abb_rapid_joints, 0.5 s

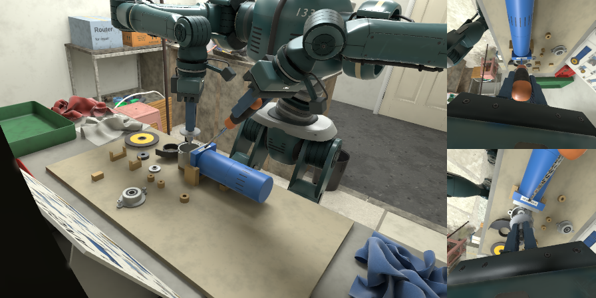R joints 92 28 -91 111 -89 89 -42, 387 -59 141, 0 0 -100, 81 58 0, 11. L joints 102 57 -97 121 -64 55 133, 385 88 219, 1 -62 -78, 97 -19 16, 29. Torso joints 422. Base. Camera 875 406 438, -71 -52 -47, -62 78 7
T_ROB_R: MoveAbsJ [91.6,27.6,-91.5,111.2,-89.0,88.9,-42.2], vmax, fine, tool0;
T_ROB_R: g_MoveTo 10.5;
T_ROB_L: MoveAbsJ [101.8,56.9,-96.9,121.1,-63.8,55.1,133.3], vmax, fine, tool0;
T_ROB_L: g_MoveTo 28.8;
Set_torso [422.1];
Set_base [0.0,0.0,0.0];

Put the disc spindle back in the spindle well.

T_ROB_R: MoveAbsJ [88.7,27.6,-93.7,111.2,-92.6,86.5,-42.2], vmax, fine, tool0;
T_ROB_R: g_MoveTo 0.0;
T_ROB_L: MoveAbsJ [102.0,56.6,-97.1,121.0,-64.1,55.4,133.7], vmax, fine, tool0;
T_ROB_L: g_MoveTo 0.0;
Set_base [0.0,0.2,0.0];
